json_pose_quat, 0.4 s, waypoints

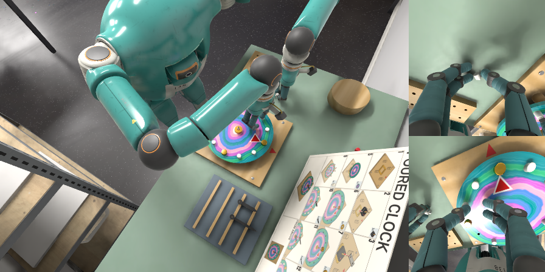R 450 34 918, 1 4 -100, 1 -100 -4, 21, tips 0 -20 146, 12 18 147, -12 18 146. L 417 189 867, -2 -2 -100, 68 -74 0, 14, tips 0 16 146, 12 -17 147, -12 -14 147. Base. Camera 654 -289 1594, -37 22 -90, 66 74 -10
{"right": {"position": [0.450, 0.034, 0.918], "rotation": [0.019, -1.000, -0.003, -0.003], "gripper": 0.021, "thumb": [0.000, -0.020, 0.146], "index": [0.012, 0.018, 0.147], "middle": [-0.012, 0.018, 0.146]}, "left": {"position": [0.417, 0.189, 0.867], "rotation": [0.008, 0.932, 0.362, -0.014], "gripper": 0.014, "thumb": [0.000, 0.016, 0.146], "index": [0.012, -0.017, 0.147], "middle": [-0.012, -0.014, 0.147]}, "base": [0.000, 0.000, 0.000]}

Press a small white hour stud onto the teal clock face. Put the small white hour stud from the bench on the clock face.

{"right": {"position": [0.450, 0.035, 0.938], "rotation": [0.008, -1.000, -0.003, 0.000], "gripper": 0.030, "thumb": [0.000, -0.026, 0.148], "index": [0.012, 0.019, 0.146], "middle": [-0.012, 0.018, 0.147]}, "left": {"position": [0.419, 0.189, 0.865], "rotation": [0.009, 0.930, 0.366, -0.014], "gripper": 0.001, "thumb": [0.000, 0.011, 0.145], "index": [0.012, -0.009, 0.147], "middle": [-0.012, -0.008, 0.147]}}
